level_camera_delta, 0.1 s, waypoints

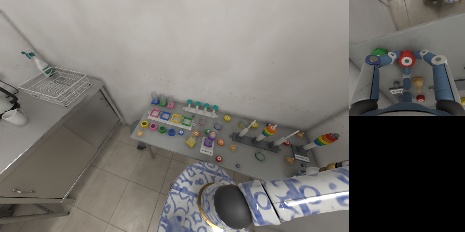R 725 763 104, 0 100 -1, -46 0 89, 33, tips 0 -24 147, 21 12 147, -22 13 146. Base. Camera 1592, 0 80 59, 100 0 0

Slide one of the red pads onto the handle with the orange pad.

R456407563501500500486t500509497i489494495m511493496 B500500500
